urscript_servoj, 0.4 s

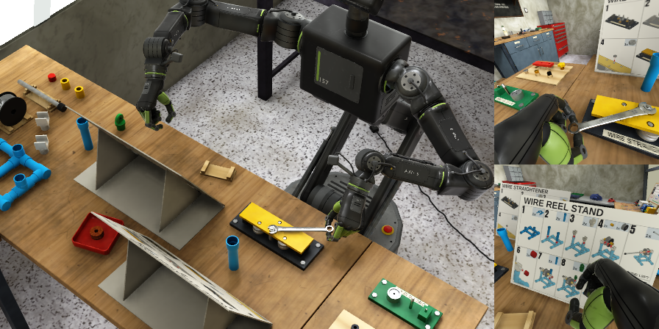R joints 104 67 -92 92 -77 54 -145, 555 -282 146, 2 52 -86, 100 -1 1, 8, tips 18 31 107, 18 63 108, 7 44 74, -10 40 66, -22 39 59. L joints 50 60 -46 124 36 -81 101, 516 254 39, 36 -37 -86, -77 -64 -4, 6, tips 18 -32 106, 19 -60 108, 6 -46 63, -11 -43 55, -22 -42 50. Torso joints 315. Base. Camera 1493 802 1497, -52 -44 -73, -63 78 -2
servoj([1.8163, 1.1653, -1.6022, 1.6102, -1.3411, 0.9373, -2.5301]) # right
rq_move(235) # right
set_thumb([0.018, 0.031, 0.107]) # right
set_index([0.018, 0.063, 0.108]) # right
set_middle([0.007, 0.044, 0.074]) # right
set_ring([-0.010, 0.040, 0.066]) # right
set_little([-0.022, 0.039, 0.059]) # right
servoj([0.8680, 1.0539, -0.7977, 2.1682, 0.6351, -1.4164, 1.7708]) # left
rq_move(240) # left
set_thumb([0.018, -0.032, 0.106]) # left
set_index([0.019, -0.060, 0.108]) # left
set_middle([0.006, -0.046, 0.063]) # left
set_ring([-0.011, -0.043, 0.055]) # left
set_little([-0.022, -0.042, 0.050]) # left
set_torso([0.315])
set_base([0.000, 0.000, 0.0000])

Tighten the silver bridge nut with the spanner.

set_thumb([0.018, 0.032, 0.106]) # right
set_index([0.018, 0.062, 0.108]) # right
set_little([-0.021, 0.039, 0.059]) # right
servoj([0.8813, 1.1059, -0.7727, 1.9489, 0.8904, -1.0899, 1.3614]) # left
rq_move(255) # left
set_thumb([0.019, -0.042, 0.101]) # left
set_index([0.021, -0.048, 0.101]) # left
set_ring([-0.010, -0.043, 0.055]) # left
set_base([0.000, 0.000, -0.0003])
